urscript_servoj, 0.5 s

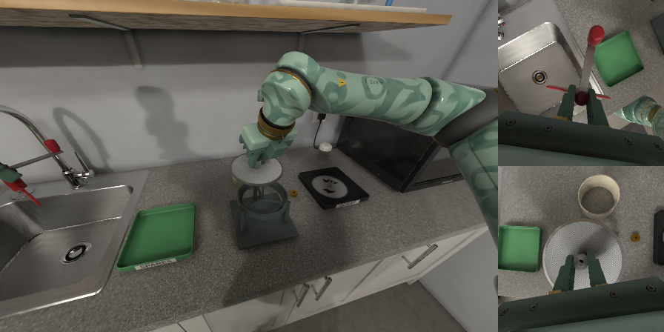R joints 115 41 -88 115 -125 101 31, 491 -132 241, 42 11 -90, 23 -97 -1, 21. L joints 118 64 -87 89 -113 114 -52, 515 368 282, 24 -23 -94, -68 -74 1, 19. Torso joints 336. Base. Head -15 35. Camera 152 -22 479, 79 -20 -58, -25 -97 0
servoj([2.0105, 0.7125, -1.5367, 2.0063, -2.1825, 1.7613, 0.5362]) # right
rq_move(206) # right
servoj([2.0545, 1.1208, -1.5119, 1.5527, -1.9718, 1.9919, -0.9090]) # left
rq_move(211) # left
set_torso([0.336])
set_base([0.000, 0.000, 0.0000])
set_head([-0.2543, 0.6185])

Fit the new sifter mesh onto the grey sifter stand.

servoj([1.9785, 0.7771, -1.5561, 2.0494, -2.2149, 1.7423, 0.5563]) # right
rq_move(255) # right
servoj([2.0552, 1.1211, -1.5119, 1.5536, -1.9725, 1.9923, -0.9085]) # left
rq_move(255) # left
set_base([0.000, 0.000, 0.0001])
